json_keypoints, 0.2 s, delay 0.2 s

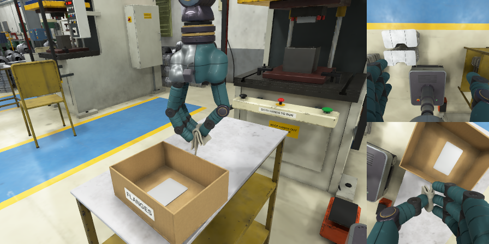R 336 -697 898, 0 1 -100, 41 -91 -1, 6, tips 0 -13 230, 37 23 235, 0 22 234, -37 23 235. L 653 -5 1032, 0 0 -100, 0 -100 0, 202, tips 0 120 232, 37 -117 234, 0 -117 234, -37 -117 234. Camera 813 -346 1169, -70 -60 -39, -64 77 -4
{"right": {"points": [336.0, -697.4, 1017.7, 330.6, -684.7, 897.7, 341.4, -708.5, 897.6], "thumb": [0.0, -12.6, 229.6], "index": [36.8, 23.2, 234.6], "middle": [0.0, 21.8, 233.6], "ring": [-36.8, 23.4, 234.7]}, "left": {"points": [652.7, -5.0, 1151.6, 652.7, -115.7, 1031.4, 652.7, 106.0, 1031.8], "thumb": [0.0, 119.6, 231.8], "index": [36.8, -116.9, 234.5], "middle": [0.0, -116.9, 234.5], "ring": [-36.8, -116.9, 234.5]}}

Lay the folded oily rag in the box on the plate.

{"right": {"points": [412.5, -707.6, 1018.9, 411.5, -697.8, 898.9, 414.1, -717.6, 899.0], "thumb": [0.0, -1.2, 224.4], "index": [36.9, 23.6, 234.7], "middle": [0.0, 5.6, 227.3], "ring": [-36.9, 23.7, 234.8]}, "left": {"points": [652.7, -4.7, 1151.6, 652.6, -115.5, 1031.5, 652.6, 106.2, 1031.7]}}
